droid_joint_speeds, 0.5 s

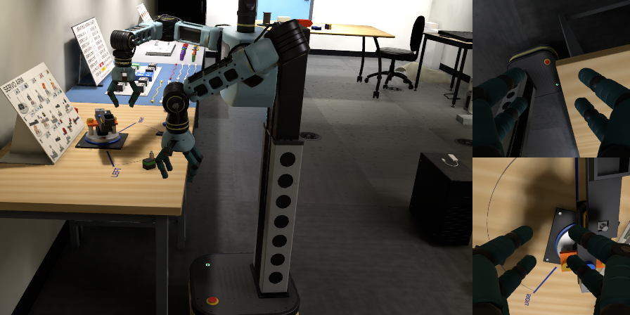R joints 97 30 -96 98 -85 87 -121, 470 -81 184, 2 -1 -100, 99 14 2, 35, tips 18 -26 131, 19 25 131, -19 25 131, -19 -25 131. L joints 31 121 -55 123 115 -62 162, 280 438 136, -6 -17 -98, 94 -34 0, 54, tips 19 35 131, 19 -35 131, -19 -35 131, -19 35 131. Torso joints 700. Base. Camera 315 1659 674, -14 -92 -37, -99 13 6

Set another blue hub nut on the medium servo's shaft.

[-0.07, 0.80, -0.20, 0.64, -0.26, -0.12, 0.13, 0.67, 0.000, 0.000, 0.000, 0.000, 0.000, 0.000, 0.000, 0.000, 0.000, 0.000, 0.000, 0.000, -0.01, -0.01, -0.01, 0.00, -0.01, 0.01, 0.00, 0.51, 0.000, 0.000, 0.000, 0.000, 0.000, 0.000, 0.000, 0.000, 0.000, 0.000, 0.000, 0.000, 0.004, 0.000, 0.000, 0.000]
